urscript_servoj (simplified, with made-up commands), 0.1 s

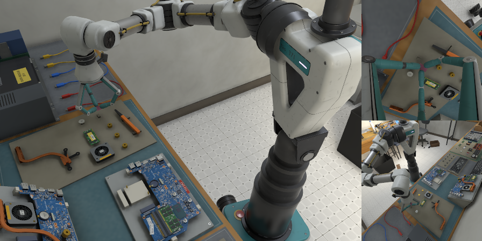R joints 64 60 -55 116 78 -102 -60, 548 -322 30, 0 0 -100, -33 94 0, 12, tips 0 -11 166, 12 6 167, -11 5 167. Torso joints 268. Base. Camera 492 487 694, -20 -71 -68, -96 28 0
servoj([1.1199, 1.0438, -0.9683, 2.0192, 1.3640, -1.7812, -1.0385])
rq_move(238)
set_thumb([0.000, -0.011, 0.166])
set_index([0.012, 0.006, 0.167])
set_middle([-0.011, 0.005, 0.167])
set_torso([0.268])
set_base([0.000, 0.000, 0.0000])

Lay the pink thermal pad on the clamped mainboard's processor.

servoj([1.1545, 0.9891, -0.9860, 2.1259, 1.3957, -1.8298, -0.8641])
rq_move(255)
set_thumb([0.000, -0.009, 0.165])
set_index([0.007, 0.005, 0.165])
set_middle([-0.007, 0.004, 0.165])
set_torso([0.269])
set_base([0.000, 0.000, 0.0001])
